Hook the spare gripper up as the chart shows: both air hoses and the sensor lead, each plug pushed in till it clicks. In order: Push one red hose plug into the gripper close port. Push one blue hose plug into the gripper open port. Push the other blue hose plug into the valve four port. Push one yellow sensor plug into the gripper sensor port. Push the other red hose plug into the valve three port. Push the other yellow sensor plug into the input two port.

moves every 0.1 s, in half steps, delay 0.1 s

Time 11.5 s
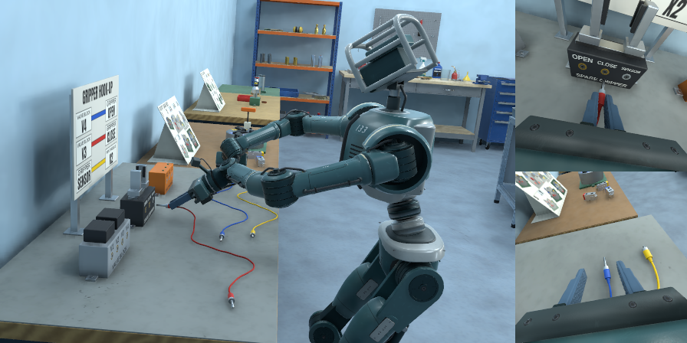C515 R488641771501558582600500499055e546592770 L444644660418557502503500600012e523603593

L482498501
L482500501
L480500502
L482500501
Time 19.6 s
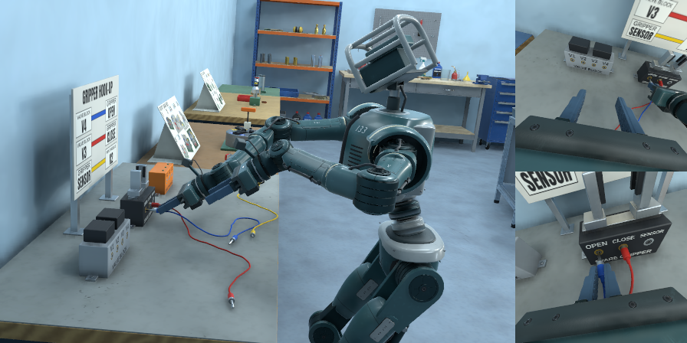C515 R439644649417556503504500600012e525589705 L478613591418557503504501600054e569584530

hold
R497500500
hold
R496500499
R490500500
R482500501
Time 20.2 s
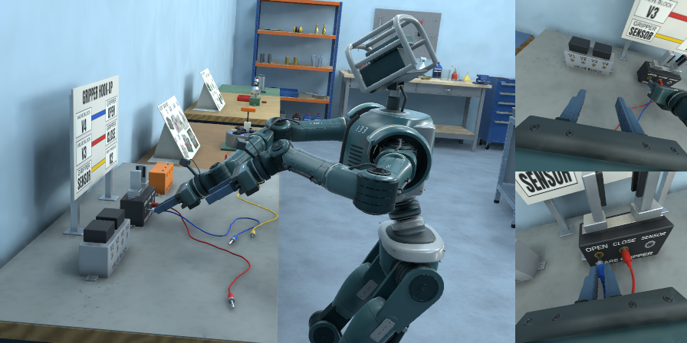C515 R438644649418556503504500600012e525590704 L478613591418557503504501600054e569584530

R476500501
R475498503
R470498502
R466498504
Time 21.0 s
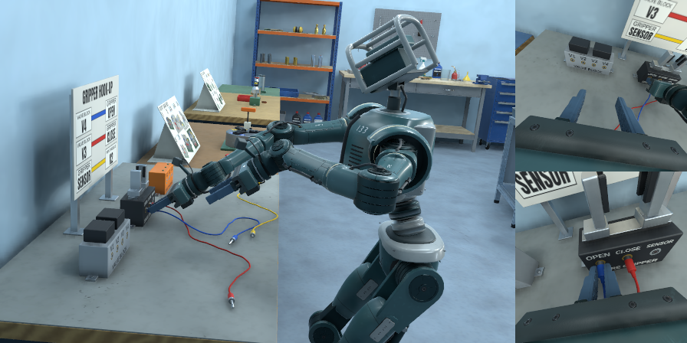C515 R433644649418558503504500600013e526592700 L478613591418557503504501600054e569584530

hold
R493496502
R502496501
hold
R502496501
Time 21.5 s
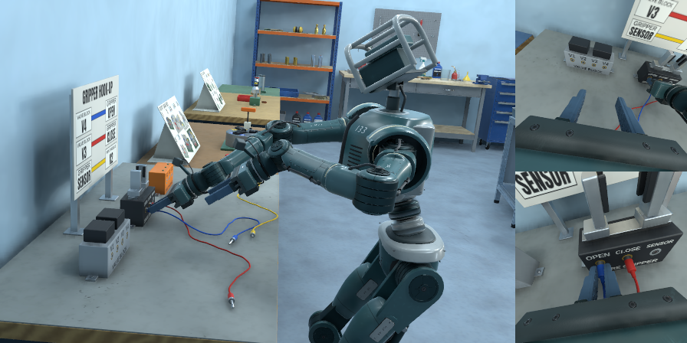C515 R433644649418557503504500600013e526591701 L478613591418557503504501600054e568584530

hold
hold
R503496500502500501514
hold
R503498500
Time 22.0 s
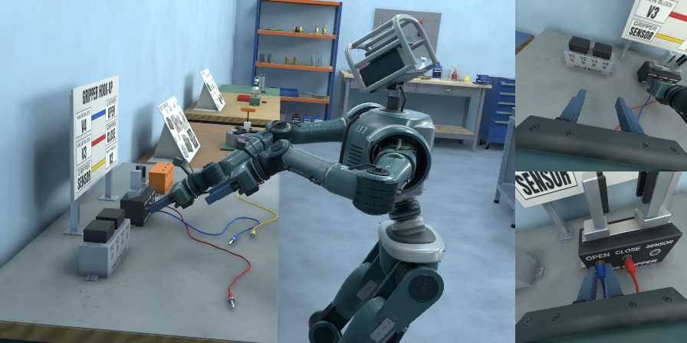C515 R434643649417556503503500600025e526591702 L478613591418557503504501600054e569584530

hold
R504494501
R516480500
R532462502500500500506 L502502504500498500500
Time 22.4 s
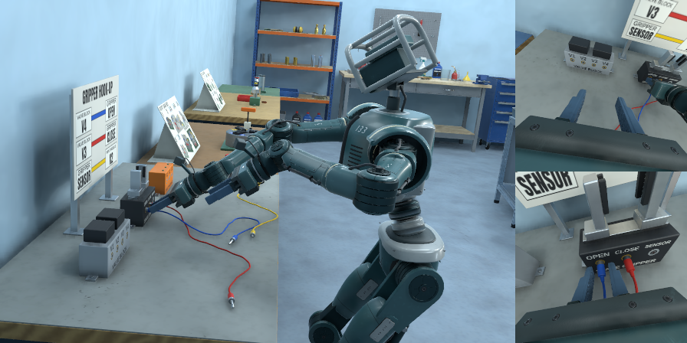C515 R435641649417556503504499600027e525589703 L478613591418557503504501600054e569584530

R547448509 L503508510500492500500
R551446533498502499505e495440565 L508514519501482498500
R550458563 L512520527501472498500
R548472584498500499503 L514524534500468500500
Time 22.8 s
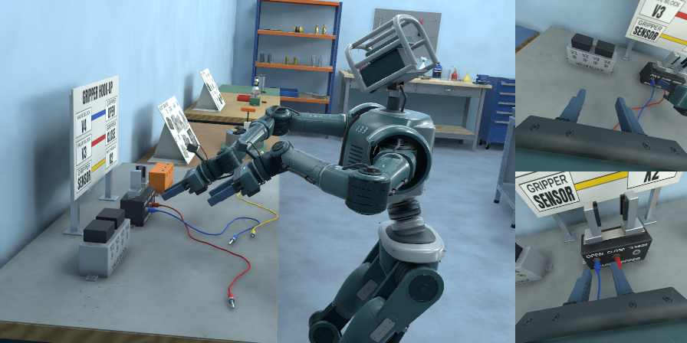C515 R445631656417556503504500600035e524578717 L480616595419558493491500600054e561585533

R547478596 L514526537500464500500
R547480599501500498503 L514524537501462498500
R547480599e530470598 L516522538500462497500
R546480600e538470597 L517520536498462499500
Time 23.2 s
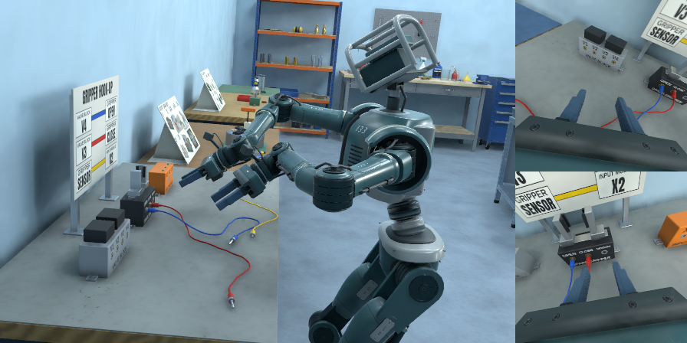C515 R455626676417556503503500600041e529572740 L483621603424558472465500594054e544589546

R546480600e547476596 L519518538500462500500e432500579
R547482599500502497505e553482594 L519518538501464498500e440490582
R547480599e560486591 L519516541500464497500e441462584
R547480599500500497503e570490592 L520518539500464497500e451430591
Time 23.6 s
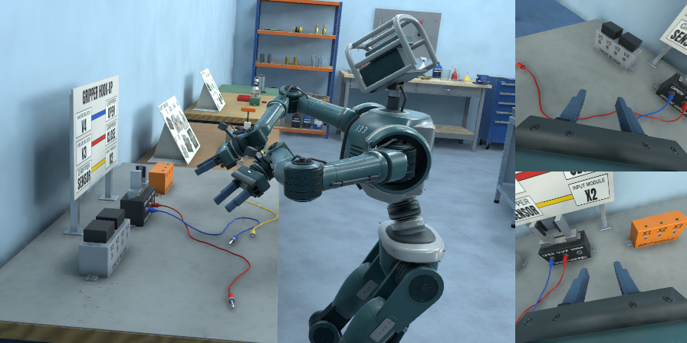C515 R465621697418557503504500600046e540568760 L487625611435559453441500581054e530586563

R546480600e578494588 L521518537500462500500e460422596
R546482600e586500581 L520524536501462498500e467442596
R545480597e593506576 L521530537501462498500e475466593
R545480594501500498505e596512569 L523532539501462498500e483484589
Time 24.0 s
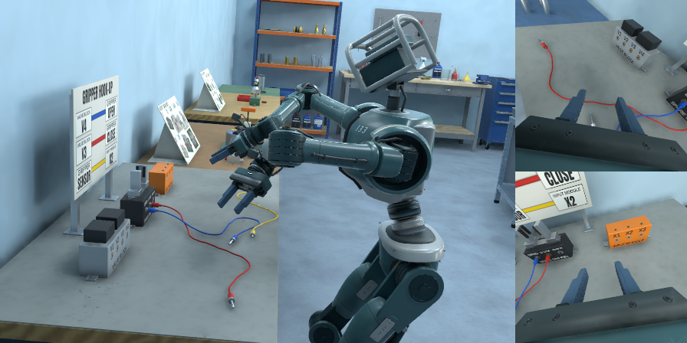C515 R475617718418557503503500600049e558567779 L491630619450559436421500562054e523574583

R543480590e601520560 L522534540501462498500e484496584
R536484577e586522546 L520536542501464498500e491508582
R525490556 L522538540501464498500e494514575
R515494532 L518534535500470500500e498514560
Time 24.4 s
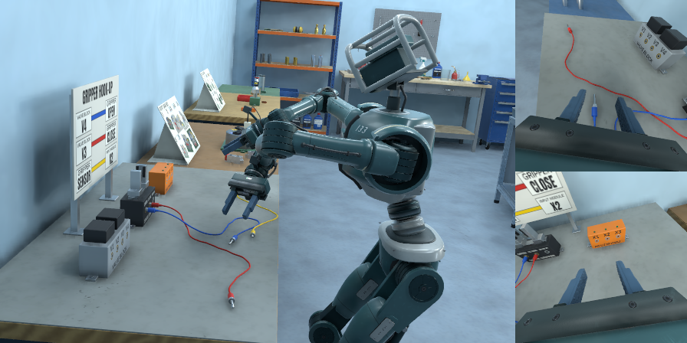C515 R483613734418557503503499600054e577572789 L496637628470559425407500538054e520575601

L513524526500478500500e500510541
R500498503 L509514515501486498500e500506528
L504508508e501498511
L502504504502498501500e502490507
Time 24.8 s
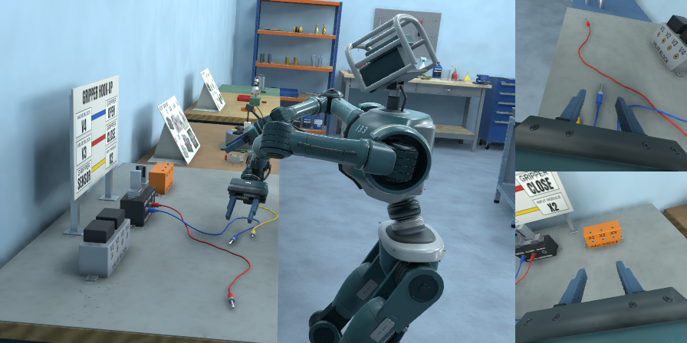C515 R483613736418557503503499600054e579572789 L498641632479559422404500527054e520576608

Le502486507
hold
Le503486510
hold
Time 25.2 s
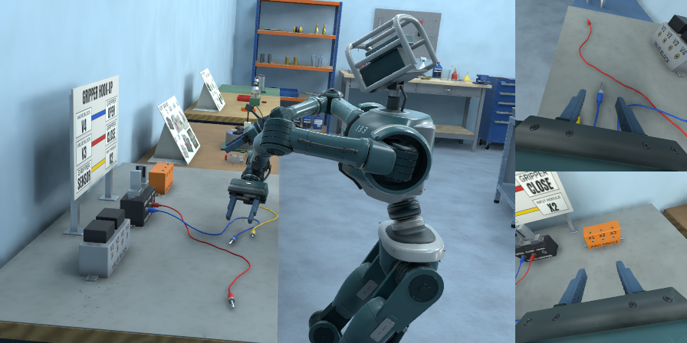C515 R483613736418557503503499600054e579572789 L498641632479559422403500526054e521573610

hold
hold
L496514492500500497490e502492504
L492528484500500497476e502492507
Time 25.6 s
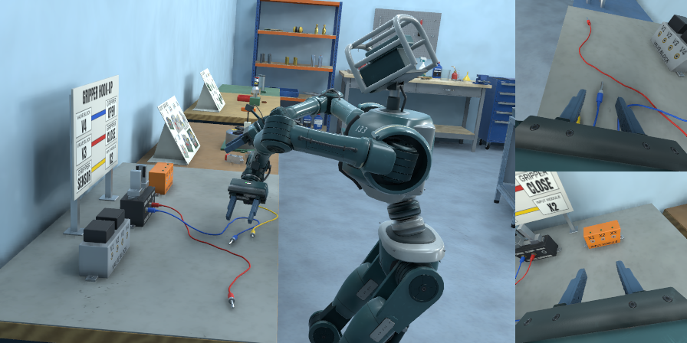C515 R483613736418557503503499600054e579572789 L498642632479560422403500526052e521572610

L489540476500502500500e499506502
L490548474500502500484
L493544479500502500500
L496532489
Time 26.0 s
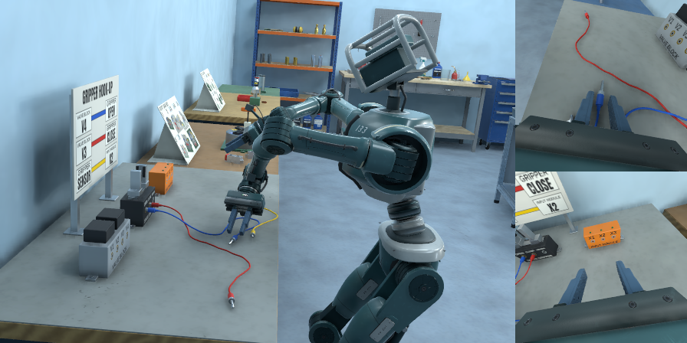C515 R483613736418557503503499600054e579572789 L496651627478559422404501527027e521575610

L498516496
hold
L500506500501500498473
hold
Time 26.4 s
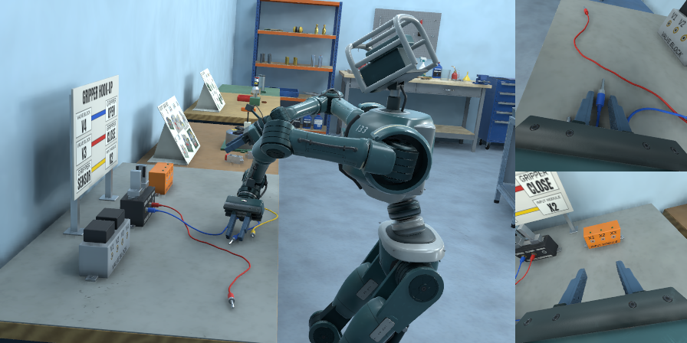C515 R483613736418557503503499600054e579572789 L495653627478559423404500528019e520576610

L504506498
hold
hold
hold
L499488494500504497500
